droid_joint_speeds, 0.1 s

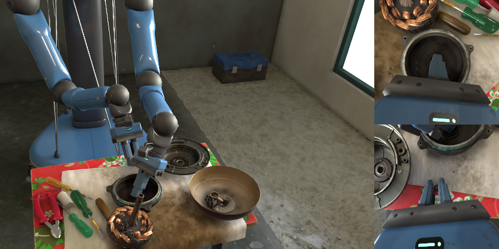R joints -34 29 88 -11 -83 -163, 621 103 24, 56 15 -82, 26 -97 0, 16. L joints -3 47 55 26 -77 132, 771 87 24, 38 -44 -81, -77 -64 -1, 0. Torso joints 282. Camera 1623 -72 834, -79 28 -54, 28 96 8

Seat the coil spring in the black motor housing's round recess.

[-0.14, -0.25, 0.32, -0.38, 0.36, 0.05, 1.00, 0.00, 0.00, -0.01, 0.00, 0.00, 0.00, 1.00, 0.000]
